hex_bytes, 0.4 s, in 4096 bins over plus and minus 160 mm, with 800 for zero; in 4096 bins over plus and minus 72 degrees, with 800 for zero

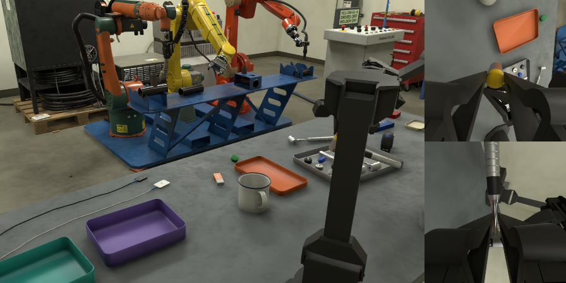R 364 408 942, -30 32 -90, 14 -91 -38, 7. L 328 372 927, -13 91 39, -21 -41 89, 24. Camera 582, 0 39 92, 100 -1 0

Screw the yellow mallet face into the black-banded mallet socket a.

7F07F47EE8047FC800FFF7F882480A7E281ADA8CB1
